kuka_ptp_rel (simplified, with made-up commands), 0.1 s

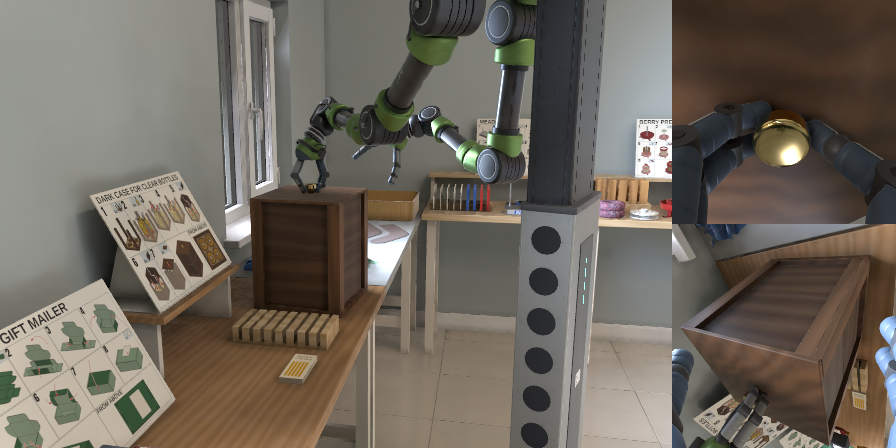R joints 29 -1 115 54 -65 146, 555 -305 1155, 43 38 -82, -86 -10 -50, 126, tips 0 -75 145, 12 74 146, -12 74 146. L joints -34 42 57 -41 -98 -94, 640 -67 1114, 1 0 -100, 52 85 0, 22, tips 0 22 144, 12 -17 145, -12 -17 145. Torso joints 830. Base. Camera -473 1472 1414, 54 -81 -21, -83 -55 -1

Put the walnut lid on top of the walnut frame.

L: GRIP(35.7)
L: SET_thumb({thumb_x 0.0, thumb_y 6.3, thumb_z 0.9})
L: SET_index({index_x 0.0, index_y -7.5, index_z 0.9})
L: SET_middle({middle_x 0.0, middle_y -7.5, middle_z 0.9})
